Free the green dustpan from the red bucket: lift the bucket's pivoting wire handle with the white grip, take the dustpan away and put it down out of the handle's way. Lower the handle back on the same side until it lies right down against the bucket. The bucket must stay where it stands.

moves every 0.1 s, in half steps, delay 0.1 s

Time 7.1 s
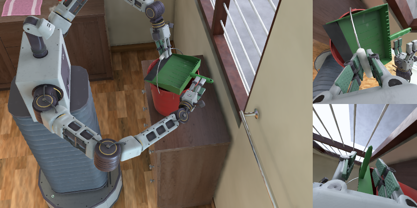C551 R556823539550500587506600496056e450801427 L513807583523591467580463454020e416747660

hold
hold
hold
R496496504
L496496504
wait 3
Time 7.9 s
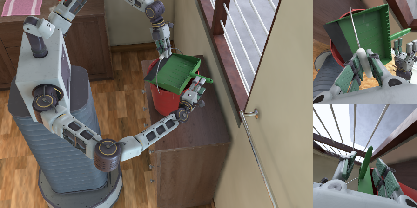C551 R556823539550500587506600496056e450801428 L513807583523591467580463454020e416747660

R500504516500500500493
R502510532500500500488
R509510548
R517506550
R521500550
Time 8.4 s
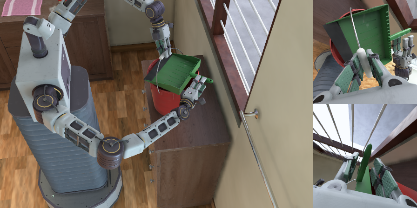C551 R558826547550500587506600496044e454804434 L513807583523591467580463454020e416747660

R521500544
R515498534
R508498524500500500497
R502496512
hold
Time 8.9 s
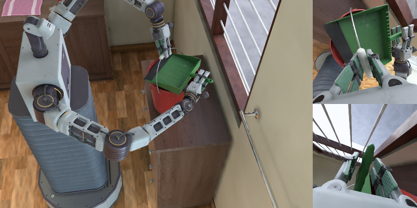C551 R562826555549500587506600496041e458805441 L513807583523591467580463454020e416747660

hold
R496496500500502500460
hold
hold
hold
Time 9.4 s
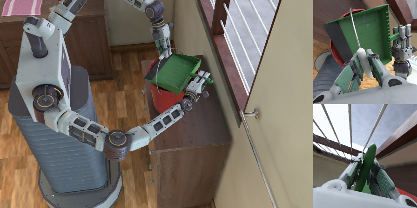C551 R562826555550500586506600496021e458805441 L513807583523591467580463454020e416747660

R498496500
R502488498
R508480494
R522474486
R534474479
